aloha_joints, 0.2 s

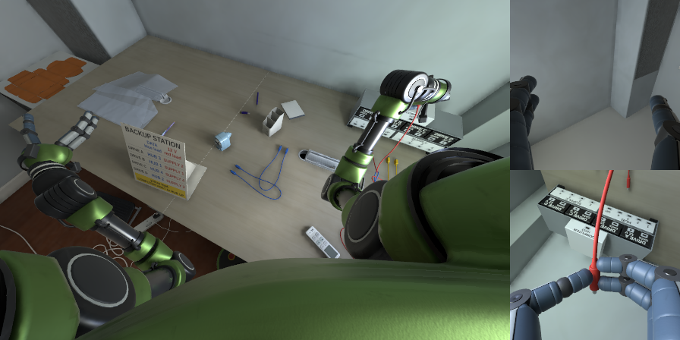R joints 38 27 120 -53 -84 -120, 452 -680 1113, 31 -63 -71, 46 75 -47, 4, tips 0 -11 128, 12 10 131, -12 10 131. L joints 35 0 141 1 -40 -91, 539 432 1191, 99 -10 13, 9 99 11, 126, tips 0 75 146, 12 -74 147, -12 -74 147. Torso joints 548. Base. Head -12 62. Camera 96 -14 1534, 46 -10 -88, -21 -98 0
[0.619, -0.006, 2.454, 0.022, -0.700, -1.583, 1.00, 0.000, 0.075, 0.146, 0.012, -0.074, 0.147, -0.012, -0.074, 0.147, 0.671, 0.476, 2.086, -0.925, -1.468, -2.103, 0.03, 0.000, -0.011, 0.128, 0.012, 0.010, 0.131, -0.012, 0.010, 0.131, 0.548, 0.000, 0.000, 0.000, -0.211, 1.081]

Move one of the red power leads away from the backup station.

[0.619, -0.006, 2.454, 0.023, -0.700, -1.584, 1.00, 0.000, 0.075, 0.145, 0.012, -0.074, 0.147, -0.012, -0.073, 0.147, 0.661, 0.506, 2.174, -0.975, -1.489, -2.138, 0.00, 0.000, -0.002, 0.123, 0.012, 0.002, 0.126, -0.012, 0.002, 0.126, 0.548, 0.000, 0.000, 0.000, -0.214, 1.080]
